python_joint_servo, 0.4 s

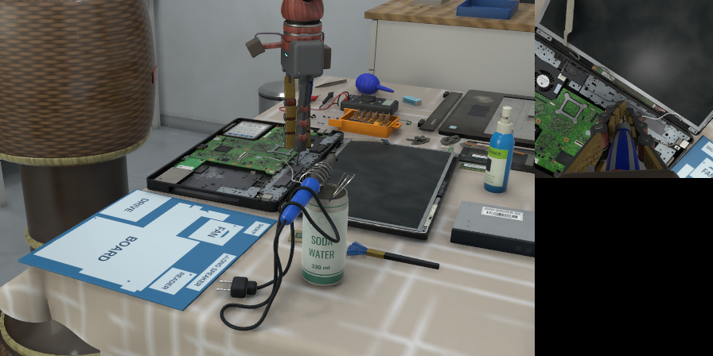R joints 37 34 36 82 0 28 -48, 498 -349 70, 0 0 -100, 21 -98 0, 11. Torso joints 265. Base. Camera 416 -1443 457, 2 92 -39, 100 -2 1
arm.servo_j([0.640, 0.600, 0.628, 1.430, -0.005, 0.481, -0.843])
arm.gripper.move(0.011)
torso.move(0.265)
base.move(0.000, 0.000, 0.000)

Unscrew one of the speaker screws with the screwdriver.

arm.servo_j([0.639, 0.600, 0.630, 1.432, -0.004, 0.478, -1.789])
arm.gripper.move(0.001)
